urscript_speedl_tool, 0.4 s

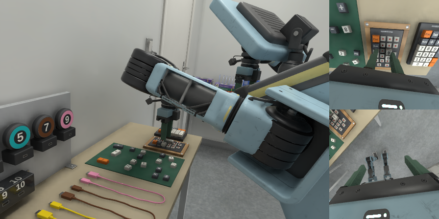R 331 165 887, 0 100 0, 69 0 73, 110. L 41 349 867, 0 100 -1, 46 0 89, 34. Base. Camera 398, 3 27 96, 99 -10 0

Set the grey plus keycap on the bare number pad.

speedl(in_tool([0.000, 0.000, 0.000, 0.00, 0.00, 0.00]), a=5) # right
rq_move(0) # right
speedl(in_tool([0.163, -0.168, -0.007, 0.00, 0.01, 1.51]), a=5) # left
rq_move(153) # left
set_base([0.000, 0.000, 0.000])
